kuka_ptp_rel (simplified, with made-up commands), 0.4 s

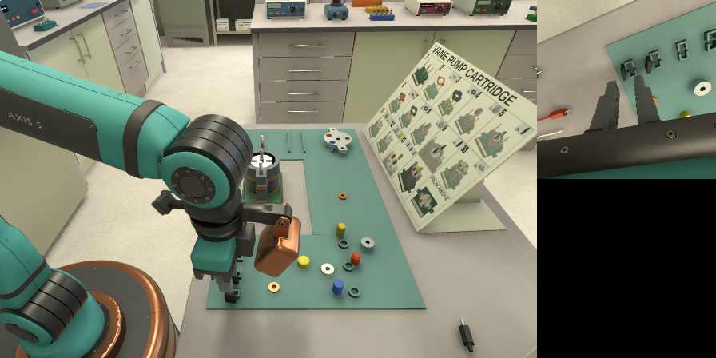R joints 14 -9 114 0 76 -6, 539 -115 65, 0 1 -100, 13 99 1, 19. Camera 609 -406 496, -1 78 -63, 100 0 -1

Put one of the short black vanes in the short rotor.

PTP_REL {A1 0.06, A2 0.03, A3 0.20, A4 0.00, A5 -0.24, A6 0.26}
